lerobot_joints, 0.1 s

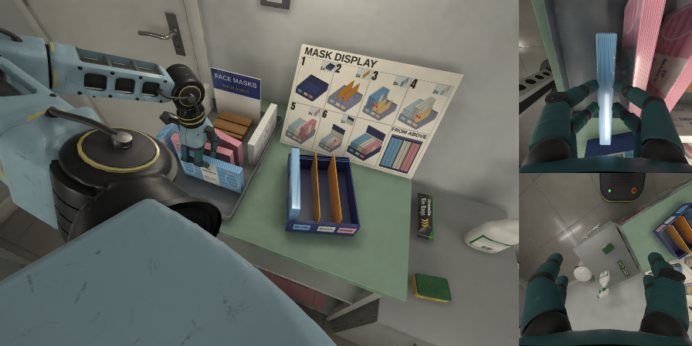R joints 132 41 -109 99 -58 95 144, 440 -164 406, 0 0 -100, 0 100 0, 112, tips 19 -66 131, 19 66 131, -19 66 131, -19 -66 131. L joints 63 117 -93 124 -95 61 37, 246 487 111, -1 0 -100, 87 49 0, 17, tips 19 17 131, 19 -16 131, -19 -16 131, -19 17 130. Torso joints 770. Base. Head 51 54. Camera 98 58 640, 36 45 -81, 78 -62 0
{"right_j1.pos": 132.3, "right_j2.pos": 41.0, "right_j3.pos": -108.9, "right_j4.pos": 98.9, "right_j5.pos": -57.9, "right_j6.pos": 95.5, "right_j7.pos": 144.1, "right_grip.pos": 100, "right_thumb_x.pos": 18.6, "right_thumb_y.pos": -65.9, "right_thumb_z.pos": 131.2, "right_index_x.pos": 18.6, "right_index_y.pos": 65.7, "right_index_z.pos": 131.2, "right_middle_x.pos": -18.6, "right_middle_y.pos": 65.7, "right_middle_z.pos": 131.2, "right_ring_x.pos": -18.6, "right_ring_y.pos": -65.7, "right_ring_z.pos": 131.2, "left_j1.pos": 63.2, "left_j2.pos": 117.4, "left_j3.pos": -92.9, "left_j4.pos": 124.1, "left_j5.pos": -95.2, "left_j6.pos": 61.2, "left_j7.pos": 36.9, "left_grip.pos": 15, "left_thumb_x.pos": 18.6, "left_thumb_y.pos": 16.8, "left_thumb_z.pos": 130.5, "left_index_x.pos": 18.6, "left_index_y.pos": -16.0, "left_index_z.pos": 130.9, "left_middle_x.pos": -18.6, "left_middle_y.pos": -16.1, "left_middle_z.pos": 130.7, "left_ring_x.pos": -18.6, "left_ring_y.pos": 16.9, "left_ring_z.pos": 130.4, "t1.pos": 769.6, "forward.pos": 0.0, "left.pos": 0.0, "turn_left.pos": 0.0, "pan.pos": 51.4, "tilt.pos": 54.5}

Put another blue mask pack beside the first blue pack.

{"right_j1.pos": 132.4, "right_j2.pos": 41.1, "right_j3.pos": -108.9, "right_j4.pos": 99.0, "right_j5.pos": -57.9, "right_j6.pos": 95.5, "right_j7.pos": 144.2, "right_grip.pos": 100, "right_thumb_x.pos": 18.6, "right_thumb_y.pos": -65.8, "right_thumb_z.pos": 131.2, "right_index_x.pos": 18.6, "right_index_y.pos": 65.7, "right_index_z.pos": 131.2, "right_middle_x.pos": -18.6, "right_middle_y.pos": 65.7, "right_middle_z.pos": 131.2, "right_ring_x.pos": -18.6, "right_ring_y.pos": -65.7, "right_ring_z.pos": 131.2, "left_j1.pos": 66.0, "left_j2.pos": 123.0, "left_j3.pos": -84.4, "left_j4.pos": 127.6, "left_j5.pos": -88.7, "left_j6.pos": 70.7, "left_j7.pos": 34.3, "left_grip.pos": 1, "left_thumb_x.pos": 18.6, "left_thumb_y.pos": 6.2, "left_thumb_z.pos": 126.9, "left_index_x.pos": 18.6, "left_index_y.pos": 0.8, "left_index_z.pos": 124.4, "left_middle_x.pos": -18.6, "left_middle_y.pos": -1.3, "left_middle_z.pos": 124.4, "left_ring_x.pos": -18.6, "left_ring_y.pos": 1.7, "left_ring_z.pos": 124.9, "t1.pos": 769.7, "forward.pos": -0.2, "left.pos": 0.0, "turn_left.pos": 0.0, "pan.pos": 51.4, "tilt.pos": 54.5}
